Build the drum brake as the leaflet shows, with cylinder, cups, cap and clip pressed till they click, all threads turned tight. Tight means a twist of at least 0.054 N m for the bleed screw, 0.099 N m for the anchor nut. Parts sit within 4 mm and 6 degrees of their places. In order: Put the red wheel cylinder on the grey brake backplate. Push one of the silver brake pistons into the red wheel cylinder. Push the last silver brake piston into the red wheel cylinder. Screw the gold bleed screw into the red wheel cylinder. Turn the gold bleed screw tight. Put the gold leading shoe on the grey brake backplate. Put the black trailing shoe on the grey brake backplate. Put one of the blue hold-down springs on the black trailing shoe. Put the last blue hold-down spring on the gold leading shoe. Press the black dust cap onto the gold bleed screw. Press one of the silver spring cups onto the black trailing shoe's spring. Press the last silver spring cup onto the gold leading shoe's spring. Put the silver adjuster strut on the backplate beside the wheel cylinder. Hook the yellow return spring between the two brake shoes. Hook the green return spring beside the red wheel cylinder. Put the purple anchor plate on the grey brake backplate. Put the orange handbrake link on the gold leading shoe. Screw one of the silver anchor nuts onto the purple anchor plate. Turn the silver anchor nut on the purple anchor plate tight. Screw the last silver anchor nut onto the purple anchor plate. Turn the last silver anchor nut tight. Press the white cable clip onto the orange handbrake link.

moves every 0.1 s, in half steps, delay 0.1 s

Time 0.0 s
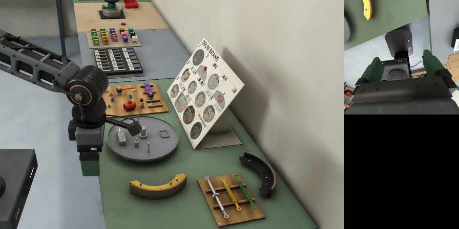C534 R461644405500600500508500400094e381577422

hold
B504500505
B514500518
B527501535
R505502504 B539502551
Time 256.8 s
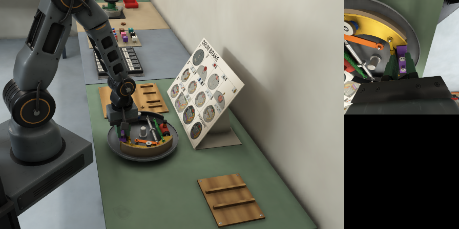C534 R468687489500600500407500463020e439562468

R501484588
R502494608
R502500614500498500500
R504504612
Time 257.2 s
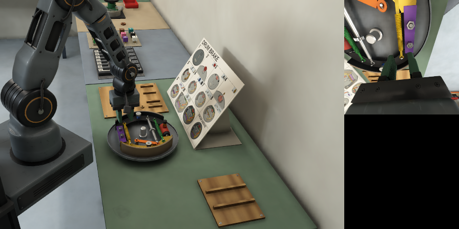C534 R469684508500600500407500462029e436563474

R504506612500498500500
R502508614
R502508614
R504510612502498501500
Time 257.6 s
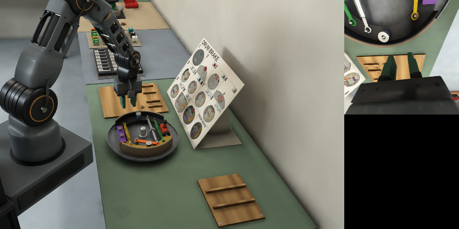C534 R469685533500600499408500461029e438570488

R504512612
R504512612
R504514612500498500500
R504516612
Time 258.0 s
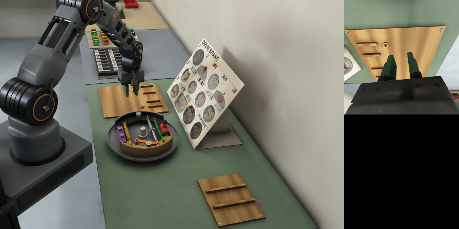C534 R470687555500600499408500460029e440581501

R504518612
R503522610503498500500
R503528600
R504532565
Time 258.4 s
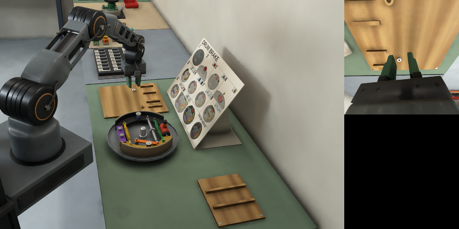C534 R471691583500600499409500459029e440599514

R504532528
R501520508
R500508503
hold
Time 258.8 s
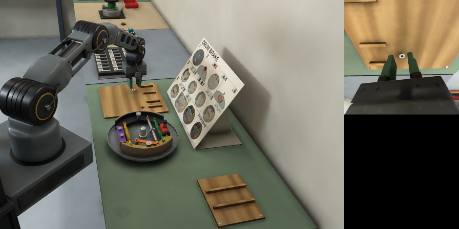C534 R471697590500600500409500459029e441612519

hold
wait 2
R500514500
R498528499
R498530499
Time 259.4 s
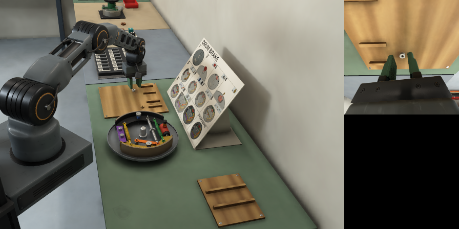C534 R471698590500600500409500459029e441613519

R500524497
R501512498
hold
hold
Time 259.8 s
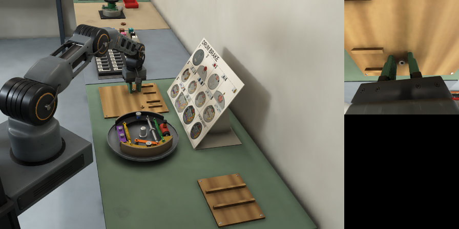C534 R471703590500600500409500459029e441616520

R500500500500500500477
hold
hold
hold
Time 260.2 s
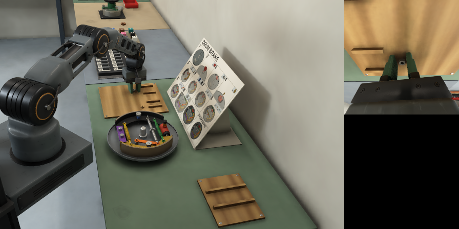C534 R471703590500600500409500459019e441616520

hold
hold
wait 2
R500480497
R501460486
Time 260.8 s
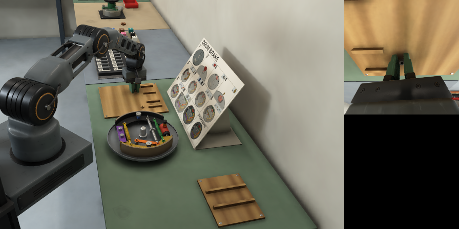C534 R471703590500600500409500459013e441616520

R505452449
R511452411
R512458390
R512466384497498500500
